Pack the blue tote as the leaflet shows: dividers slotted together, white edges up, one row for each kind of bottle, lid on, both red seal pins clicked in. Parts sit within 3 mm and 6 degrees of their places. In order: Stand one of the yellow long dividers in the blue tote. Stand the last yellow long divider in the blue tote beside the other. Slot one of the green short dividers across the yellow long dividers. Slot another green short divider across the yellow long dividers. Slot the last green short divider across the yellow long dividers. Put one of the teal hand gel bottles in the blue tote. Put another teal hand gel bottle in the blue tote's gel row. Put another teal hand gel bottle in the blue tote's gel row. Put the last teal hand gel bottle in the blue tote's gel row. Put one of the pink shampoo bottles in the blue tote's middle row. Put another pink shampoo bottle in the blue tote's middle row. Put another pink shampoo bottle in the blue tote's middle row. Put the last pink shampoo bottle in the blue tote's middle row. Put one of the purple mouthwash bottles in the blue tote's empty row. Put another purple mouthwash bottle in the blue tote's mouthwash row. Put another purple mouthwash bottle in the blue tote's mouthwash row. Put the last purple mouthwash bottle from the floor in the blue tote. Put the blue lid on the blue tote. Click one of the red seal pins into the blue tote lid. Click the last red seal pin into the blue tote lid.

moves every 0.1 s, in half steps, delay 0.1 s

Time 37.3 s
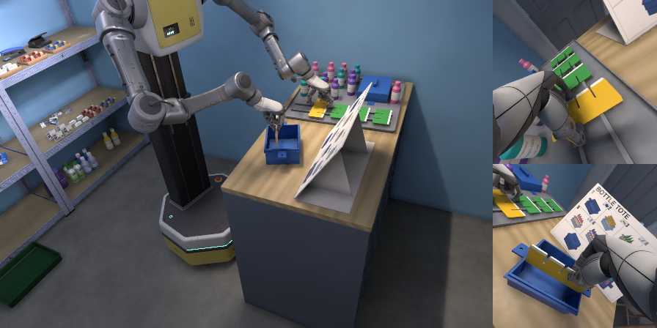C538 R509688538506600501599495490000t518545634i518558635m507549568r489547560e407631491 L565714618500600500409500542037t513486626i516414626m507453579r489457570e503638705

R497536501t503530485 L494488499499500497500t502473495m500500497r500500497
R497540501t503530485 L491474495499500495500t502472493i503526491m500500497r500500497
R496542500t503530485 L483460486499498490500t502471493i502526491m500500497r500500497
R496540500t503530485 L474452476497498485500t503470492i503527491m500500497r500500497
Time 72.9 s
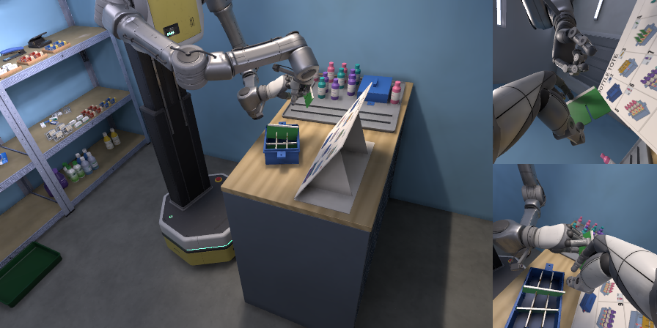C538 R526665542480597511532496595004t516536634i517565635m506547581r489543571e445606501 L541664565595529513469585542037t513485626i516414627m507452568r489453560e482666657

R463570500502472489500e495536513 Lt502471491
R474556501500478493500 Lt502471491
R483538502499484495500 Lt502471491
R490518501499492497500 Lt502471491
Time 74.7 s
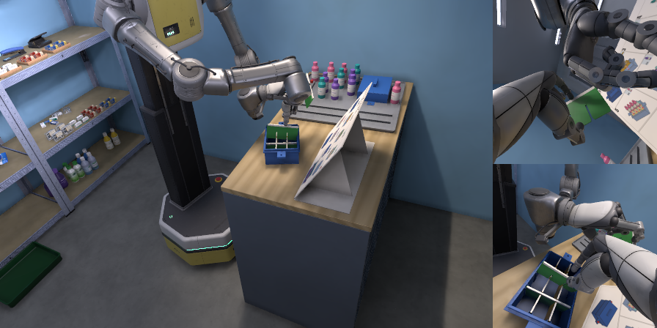C538 R519682542486599507510494599004t516536634i517565635m506547581r489543571e443614504 L540664565595529513469585542037t513485626i516414627m507452568r489453560e482666657

R494532503 Lt502471491
R494524503t500503500i500498500 Lt502471491
R495510501t500504500i500496500 Lt502471491
R497502501 Lt502471491
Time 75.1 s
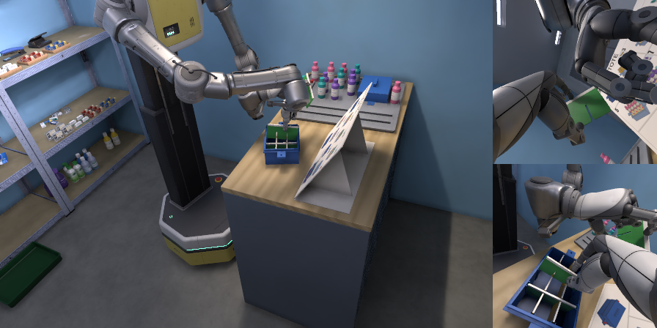C538 R518688542486599507510494599002t516537634i517564635m506547581r489543571e443616506 L541664565595529513469585542037t513485626i516414627m507452568r489453560e482666657

Rt501504500i501496500 Lt502471491
Rt501504500i501496500 Lt502471491
Ri500496500 Lt502471491
R495496501499500497500t500504500i500496500 Lt502471491
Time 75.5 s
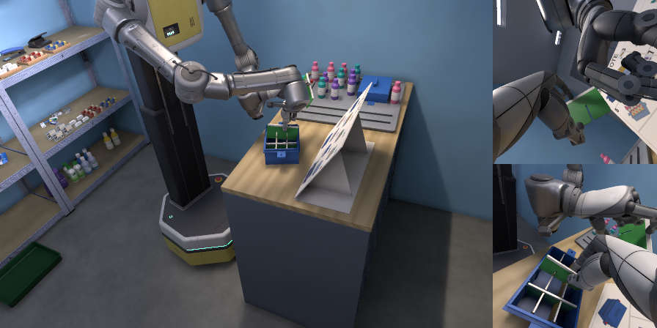C538 R518688542486599507510494599000t517542634i518560635m506547581r489543571e443616506 L540664565595529513469585542037t513485626i516414627m507452568r489453560e482666657

R494494503498500496500t500505498i500495498m500500499 Lt502471491
R494494503497500494500t502517493i503483492m500500497r500500497 Lt502471491
R495494501497500494500t503528486i505473485m500500496 Lt502471491
R493494500499500495500t503531484i506470483r500500497 Lt502471491
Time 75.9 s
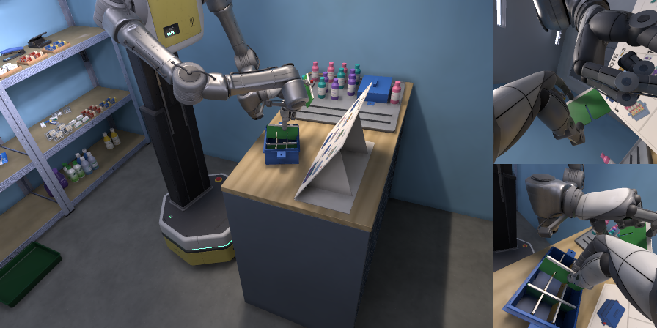C538 R518688542489599506510496599000t517544634i518557635m506547579r489544570e441617504 L541664565595529513469585542037t513485626i516414627m507452568r489453560e482666657

R495494501499500495500t503530485i506471484m500500497r500500497 Lt502471491
R495494501497500494500t503529485m500500497r500500497 Lt502471491
R495494501t503529485m500500497r500500497 Lt502471491
R494494503498500496500t503529485m500500497r500501497 Lt502471491
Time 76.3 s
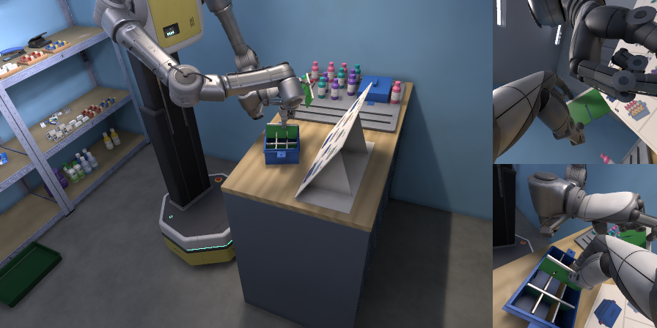C538 R517687543493600504510497599000t518545633i518557635m506547575r489544566e438617501 L541664565595529513469585542037t513485626i516414627m507452568r489453560e482666657

R494494503497500494500t503529486m500500497r500501497 Lt502471491
R495494501497500494500t503529486m500500497r500501497 Lt502471491
R495494501499500495500t503529485m500500497r500501497 Lt502471491
R494492503499500495500t503529485m500500497 Lt502471491
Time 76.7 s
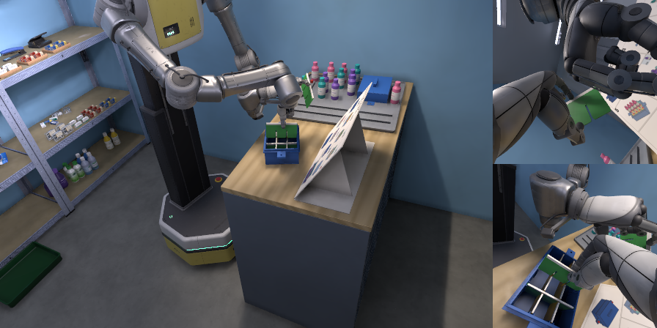C538 R517686543497600502510499600000t518545633i518557635m507547571r489545562e436617499 L540664565595529513469585542037t513485626i516414627m507452568r489453560e482666657

R495492501497500494500t503529485m500501497r500501498 Lt502471491
R495486501t503529485r500501499 Lt502471491
R496476502t503529486 Lt502471491
R497474501t503529486r500501500 Lt502471491
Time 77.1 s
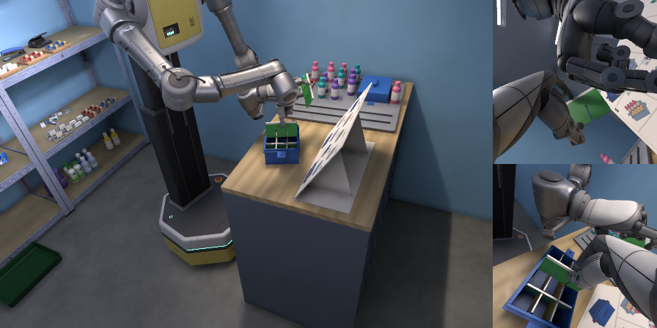C538 R516684543500600500510500600000t518545633i518557635m507548568r489546560e434616497 L540664565595529513469585542037t513485626i516414627m507452568r489453560e482666656

Rt503529486 Lt502471491
Rt503529485 Lt501471491
Rt503529485 Lt501471491
Rt503529485 Lt501471491
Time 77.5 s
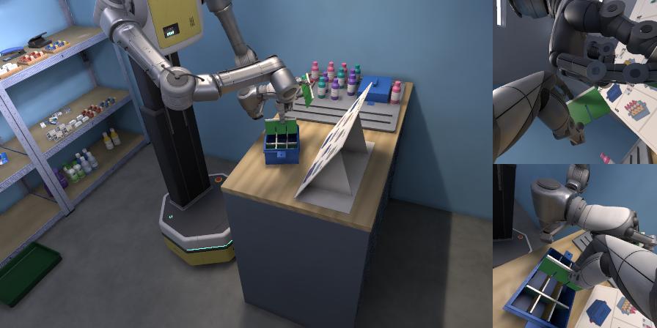C538 R516681543500600500510500600000t518545633i518557635m507548568r489547560e434616497 L540664565595529513469585542037t513485626i516414627m507452568r489453560e482666656

Rt503529486 Lt501471491
R499500502503500499500t503529486 Lt501471491
R498502499507502500500t503529486 Lt501471491
R498502499507502500500t503529486 Lt501471491
R498506499505502499500t503529485 Lt501471491
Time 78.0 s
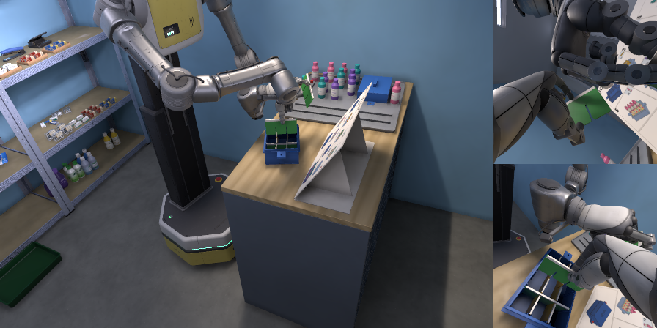C538 R517682543500600504511496599000t518544633i518557635m507548568r489547560e434617497 L540664565595529513469585542037t513485626i516414627m507452568r489453560e482666657

R497514501t503529485 Lt501471491i505528492
R496518502t503529485 Lt501471491
R496520502t503529486e508502507 Lt501471491
R497524501t503529486 Lt501471491
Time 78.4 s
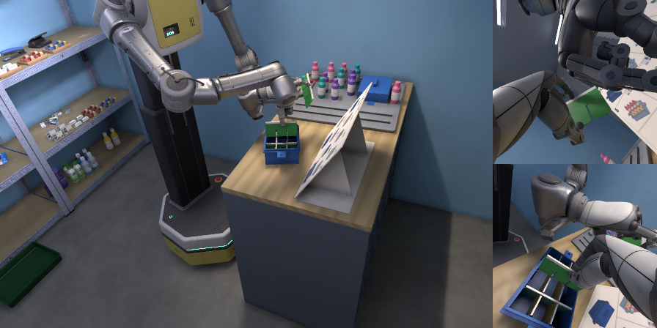C538 R516686543501600505511495599000t518545633i518557635m507548568r489547560e434618498 L540664565595529513469585542036t514485626i518414627m507452568r489453560e482666657

R498528499t502529486 Lt501471491
R497534501t502529486 Lt501471491
R497538501t502529486 Lt501471492
R496540502t502529486 Lt501471492
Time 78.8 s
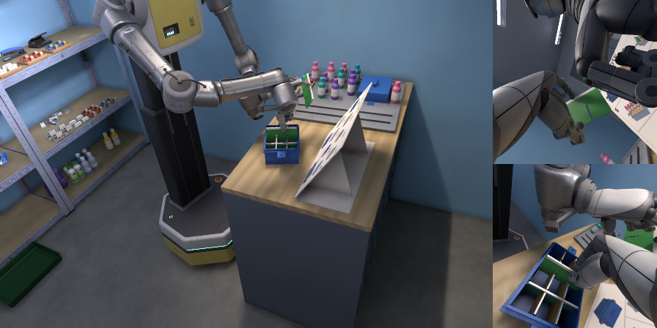C538 R517694543500600506511494599000t518544633i518557635m507548568r489547560e434621501 L540664565595529513469585542036t514485626i518414627m507452568r489453560e482666657

R497540501t502529485 Lt502471492
R497536501t502529485 Lt502471491
R497528501t502529486 Lt502471491
R497516501t501515494i503484493 Lt502471492
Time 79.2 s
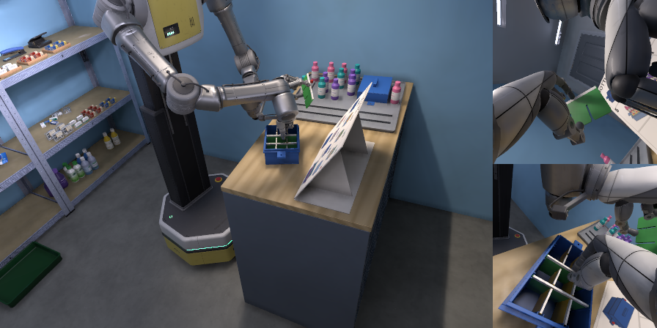C538 R517702543500600506511494599000t518544633i518557635m507548568r489547560e435625505 L540664565595529513469585542036t514485626i518414627m507452568r489453560e482666656

R497506501t500499500i500499500 Lt502471492
Ri500501500 Lt502471492
Lt502471492
Rt500500499i500501500 Lt503471492
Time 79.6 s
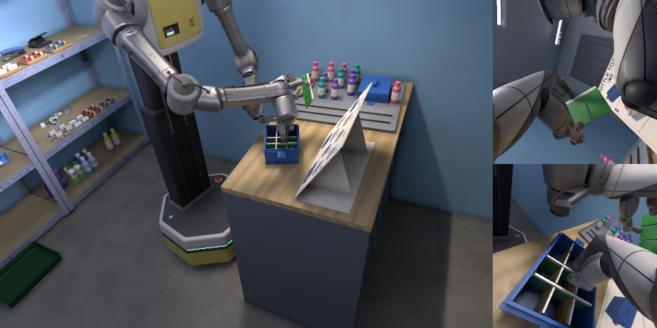C538 R517703543501600505511495599000t517542633i518559635m507548568r489547560e435625505 L540664565595529513469585542036t514485626i518414627m507452568r489453560e482666657

Lt503471492
Rt499496500i499504500 Lt503471492
Ri499504499 Lt503471491
Lt503471491
Rt500498500i500502500m500499505r500498505 Lt503471492
Rt500498501m500499504r500497507 Lt503471492
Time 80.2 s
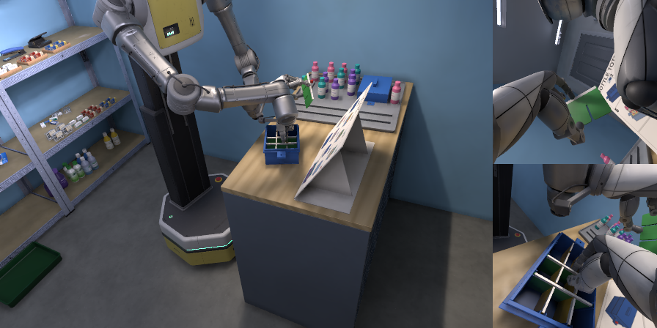C538 R517703543501600505511495599001t517538633i517563634m507548568r489547560e435625505 L540664565595529513469585542036t514485626i518413627m507452568r489453560e482666656

Ri500501501m500499508r500497507 Lt504471492
Rm500500506r500499506 Lt504471492
Rt500499500i499501500r500500504 Lt504471492
R497486501m500500502r500500503 Lt504471492
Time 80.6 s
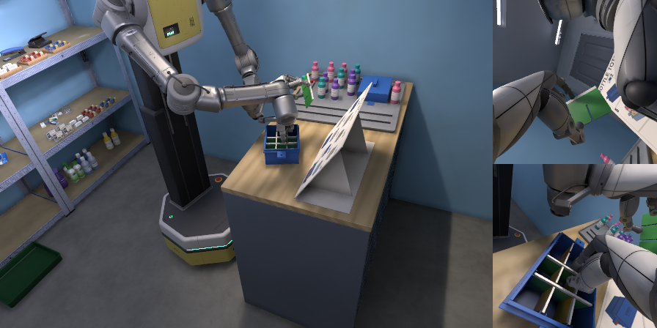C538 R517703543501600505511495599003t516537634i517565635m507547576r489543569e435625505 L540664565595529513469585542036t514485626i518414627m507452568r489453560e482666656

R497462501m500500502 Lt504471492i502528491
R497450501m500500502 Lt504471492
R497452501m500500502 Lt504471492
R497466501m500500502
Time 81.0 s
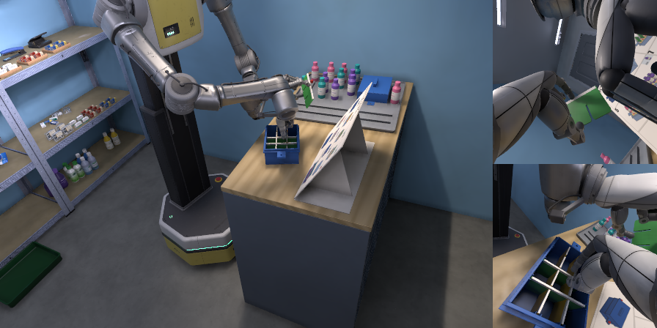C538 R517695543501600505511495599004t516536634i517565635m507547579r489543571e434622501 L540664565595529513469585542036t514485626i517413627m507452568r489453560e482666657

R498482499
hold
hold
hold
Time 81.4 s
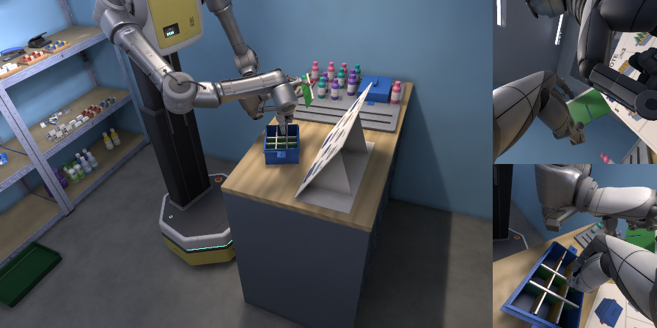C538 R517692543501600505511495599004t516536634i517565635m507547580r489543571e434621501 L540664565595529513469585542036t514485626i517414627m507452568r489453560e482666656

R499482502501508503500e504488493
R499464502500516507500
R497446501500524512500
R498436499504530514500
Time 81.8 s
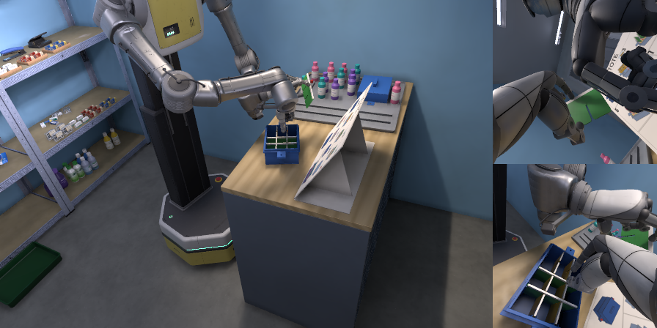C538 R517687543497600505519495598004t516536634i517565635m507547580r489543571e433618497 L541664565595529513469585542036t514485626i517414627m507452568r489453560e482666656

R500430500504532514500
R500430500503534515500
R500430500503534515500
R500428500503532515500e497462477
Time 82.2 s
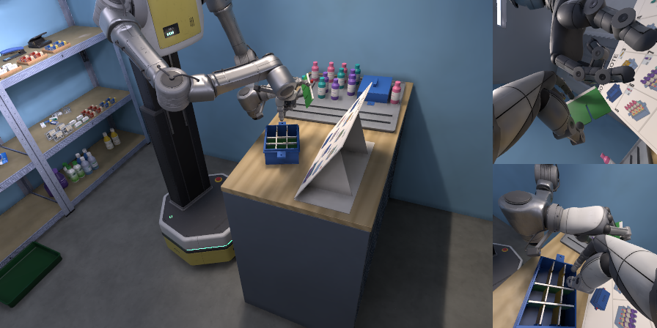C538 R517673543488599509543497590004t516536634i517565635m507547580r489543571e431612491 L540664565595529513469585542036t514485626i517414627m507452568r489453560e482666657

R503430499503532515500e502460480
R506436501504534516500
R515446502504534516500
R528454504503534515500
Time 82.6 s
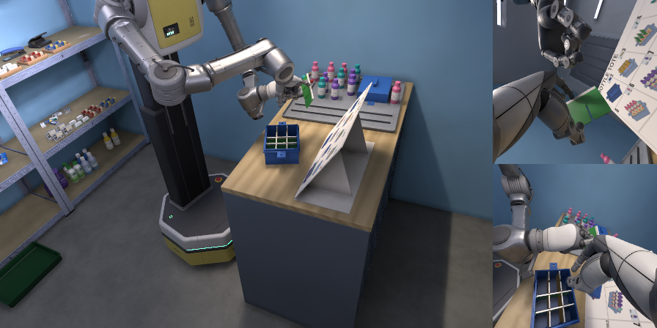C538 R518658543480597515564501577004t516536634i517565635m507547580r489543571e431604488 L540664565595529513469585542036t514485626i517414627m507452568r489453560e482666657

R540466507503534515500
R551474508503532515500
R560482509501532514500
R565488512501534514500
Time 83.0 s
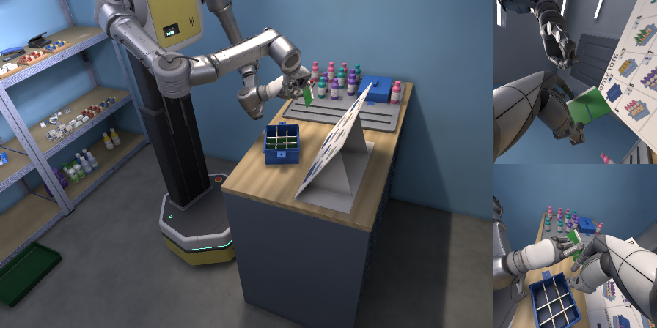C538 R527651544473593523581509559004t516536634i517565635m507547580r489543571e439600492 L540664565595529513469585542036t514485626i517414627m507452568r489453560e482666656

R565494512501534514500
R560496512502534513500
R553500512502534513500
R543504513502532513500
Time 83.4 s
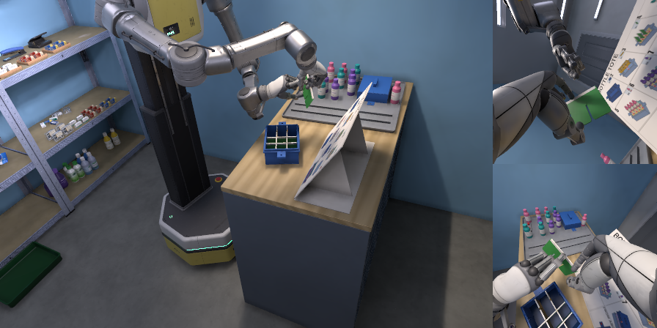C538 R541650547469589533591518537004t516536634i517565635m507547580r489543571e449597501 L541664565595529513469585542036t514485626i517414627m507452568r489453560e482666656

R530510512500528512500
R518516513499524509500e518496522
R505518512499520506500
R497516510500514504500
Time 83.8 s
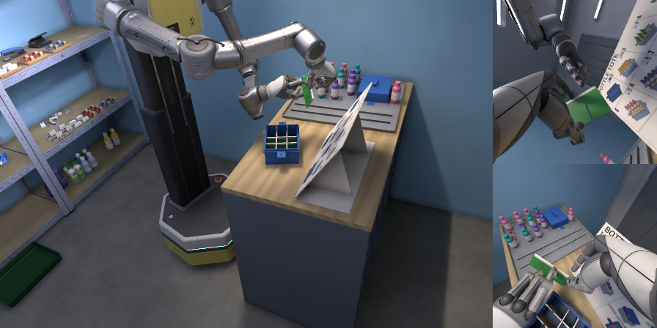C538 R548653550468586540595527518004t516536634i517565635m507547580r489543571e453596506 L541664565595529513469585542036t514485626i517414627m507452568r489453560e482666657

R494510506501508503500
hold
Lt507471491
hold
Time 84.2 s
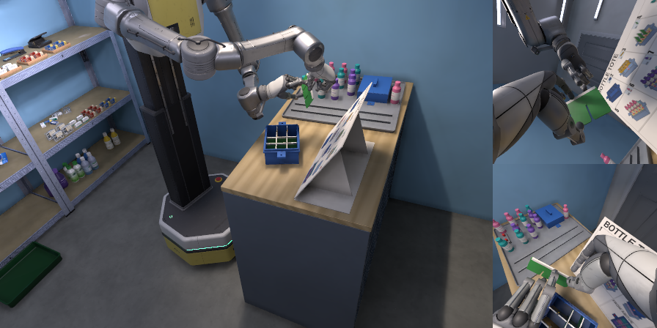C538 R548655551468585542595529514004t516536634i517565635m507547580r489543571e453597506 L541664565595529513469585542036t514485626i517413627m507452568r489453560e482666657

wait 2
R494498499
Lt507471491
Lt507471491
Lt507471491
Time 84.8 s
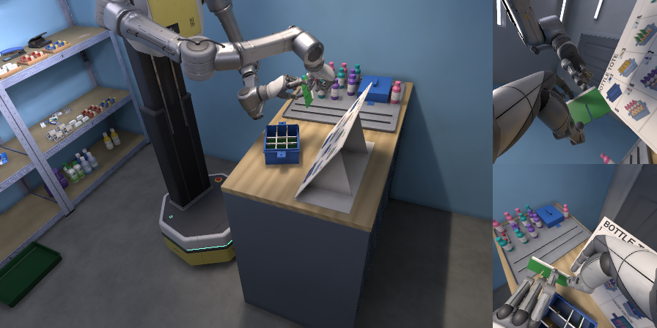C538 R547655551468585542595529514004t516536634i517565635m507547580r489543571e453597506 L541664565595529513469585542036t514484626i517413627m507452568r489453560e482666657

Lt507471492
Lt507472492
R497500501501498498500 Lt507471491
R496506502504494498500 Lt507471491
R494514506505492496500 Lt507471491
R493518508505492496500 Lt507471491
R491518508504494498500 Lt507471491
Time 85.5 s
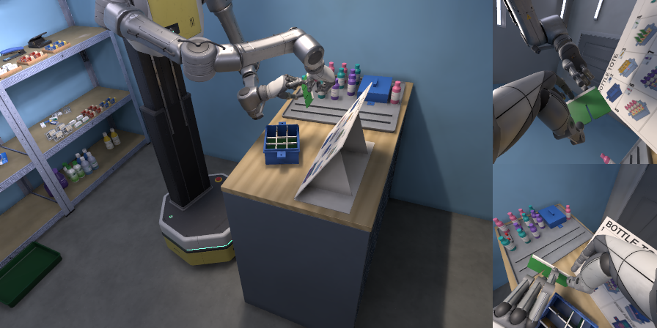C538 R547658552468585542595526518004t516536634i517565635m507547580r489543571e453600507 L541664565595529513469585542036t514484626i517413627m507452568r489453560e482666657

R489520512 Lt507471491
R490516510501498498500t500503500i500498500 Lt507471491
R493508505t501504500i501497500 Lt508471491
Lt508471491
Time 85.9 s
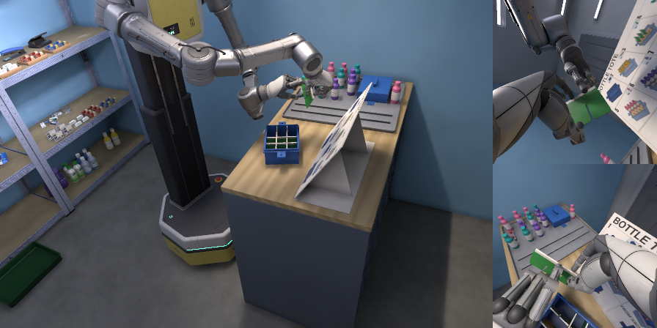C538 R546662554468585543594525521002t516537634i517565635m507547580r489543571e452603507 L541664565595529513469585542036t514484626i517413627m507452568r489453560e482666657

Rt500504500i500496500 Lt508471491
Rt501503500 Lt508471491
Rt501503500i500497500 Lt508471491
Rt501504500i501496500 Lt504485497i501515497
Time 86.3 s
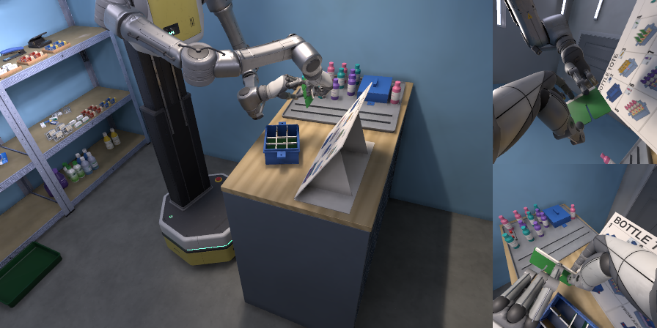C538 R546662554468585543594525521000t517542634i517560635m507547580r489543571e452603507 L541664565595529513469585542036t514484626i517413627m507452568r489453560e482666657

Lt500501500i500501500
Rt500500499i500499500 Lt500501501i500499501
Rt501512495i502488495m500500498r500500499 L496496500
Rt502524489i504476488m500500496r500500497 L494496499
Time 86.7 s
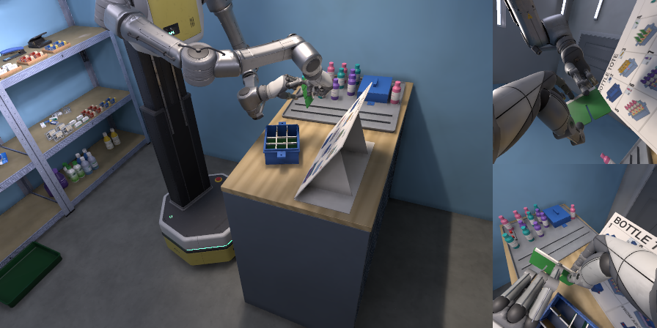C538 R546662554468585543594525521000t517542634i518559636m507547580r489543571e452603507 L541664565595529513469585542037t513485627i517413628m507452568r489453560e482666656

Rt504532484i506470483
R490502501499496497500t504531485m500500497r500500497
R481510501500488493500t503530485m500500497r500500497
R470520499500480488500t504530485m500500497r500500497 L497498501
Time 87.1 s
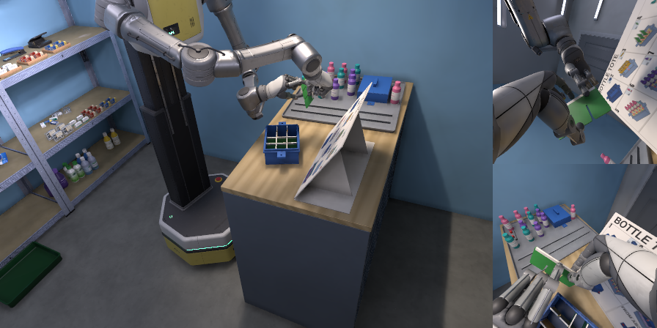C538 R545662554468585542594523523000t518544633i518557635m507547576r489543568e451604506 L540664565595529513469585542039t513487627i517412628m507452568r489453560e482666656

R461530500499472486500t504530485m500500497r500500497
R455534502498466483500t504530485m500500497r500501497 L484494500t501496499
R452538503497464482500t504531485m500500497r500501497 L461486500t501493499
R452538503497464482500t504531485i506472485m500500497r500501497 L450482522t501493499
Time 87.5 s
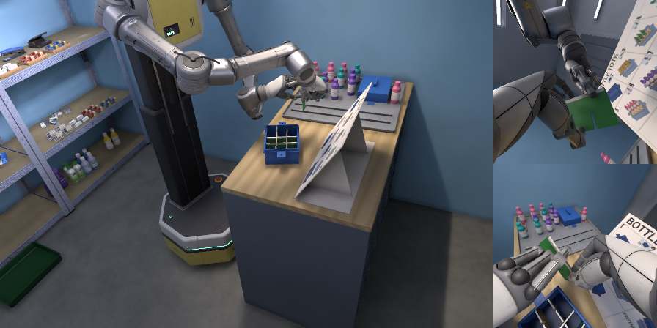C538 R538669553471589535590513543000t517544634i518557635m507547572r489544564e444610503 L538663565595529513468585542044t512492627i517412628m507452568r489453560e480667657

R451536504498464483500t504531485m500500497r500501498 L458484566
R453536498498464483500t504531484m500501497r500501498 L470486600e490490594
R459530495498464483500t504531485i506470484r500502499 L476490613t500498500e495482605
R470518488497464482500t503529485 L478492614t500500501i500500501m500501504r500502503e492476606
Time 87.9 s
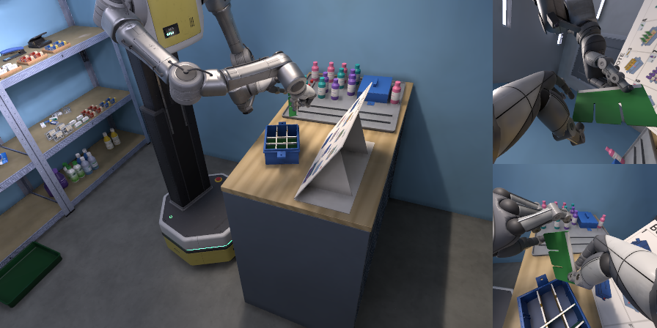C538 R528677553476593526577502564000t518545633i518558635m507548569r489545561e438616501 L530660580595529513468585542038t513486626i517412628m507452568r489453560e477665675

R476508477497464482500t503529485 L478492614m500502507r500503507e488470606
R481496468499464481500t503529485 L474488610t500501501m500501509r500503507e485464602
R489488464501466482500t503529485 L469482602i499500500m500500507r500502507e483460594
R493486468498466483500t503529485 L475480552m500499505
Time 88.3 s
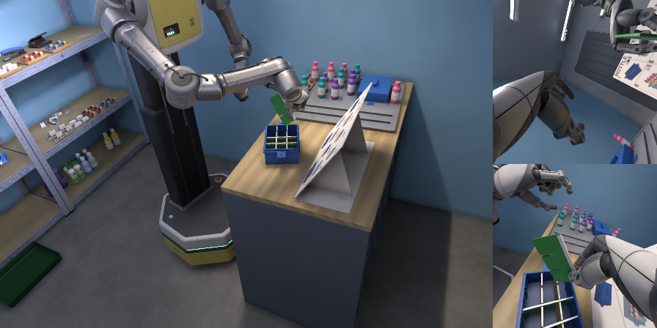C538 R524678547483597519557494582000t518545633i518558635m507548568r489547560e437616499 L525658604595529512468585542038t513486627i517412629m507454576r489456567e473658698

R495486485498466483500t503529485 L488482468r500500503
R496494507498466483500t503529485 L499486405m500500502
R495502529498466483500t503529485 L505488383501498498500
R493508540497468485500t503529485e517502519 L507490384r500500501
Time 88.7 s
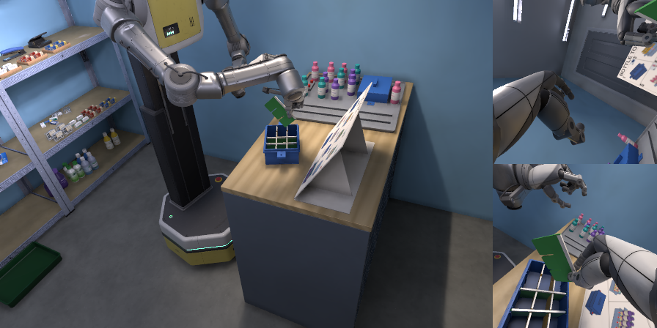C538 R524677546493599514533489594000t518545633i518558635m507548568r489547560e439616501 L523655595595529513469585542038t513486628i516412629m507453580r489457571e473664683

R493512540497472485500t503529485e517502519 L506490388
R495512529498478487500t503529485 L507490396
R494514515500484493500t503529485 L505492406
R495512504500490496500t503529485 L498490427
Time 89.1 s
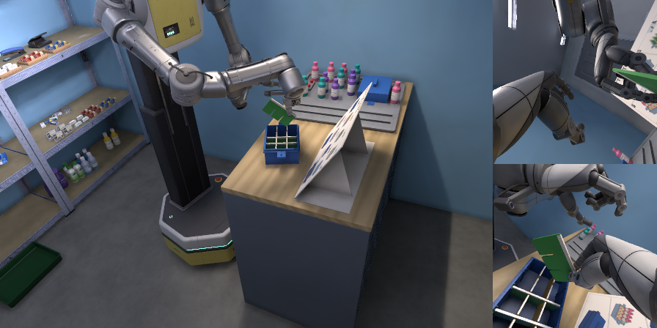C538 R524680553500599512513488598000t518545633i518558635m507548568r489547560e441617504 L526654572595528514469586541038t513486628i516412629m507453580r489457571e474668660

R497504501499494497500t503529485 L486484453
Rt503529485i506470483 L481484477
R496496502t503529485
Rt503529485
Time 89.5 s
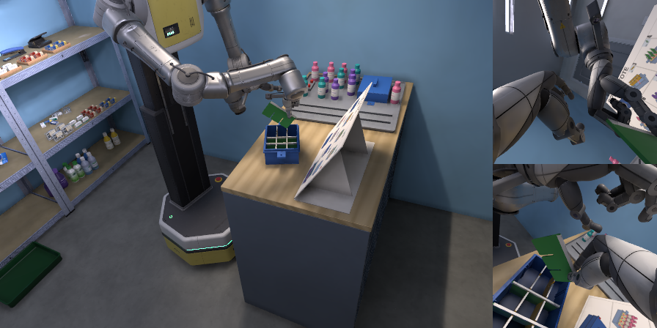C538 R524681553501599512509488599000t518545633i518558635m507548568r489547560e441617504 L523651562595528514469585542038t513486628i516412629m507453580r489457571e473669653

Rt503529485
Rt503529485
Rt503529485
Rt503529485
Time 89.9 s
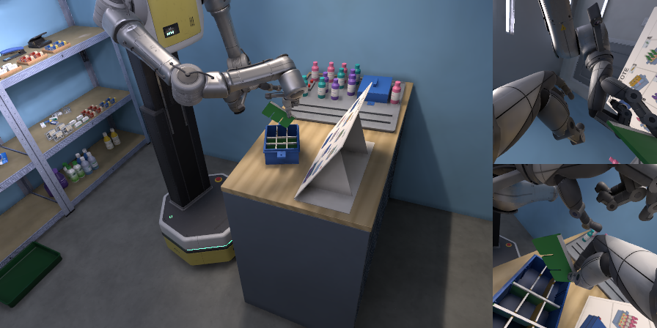C538 R524681553501599512509488599000t518545633i518558635m507548568r489547560e441617504 L523651563595528513469585542038t513486628i516412629m507453580r489457571e473669653

R499498502t503529486 L497498501
Rt503529486
Rt503529485
Rt503529485
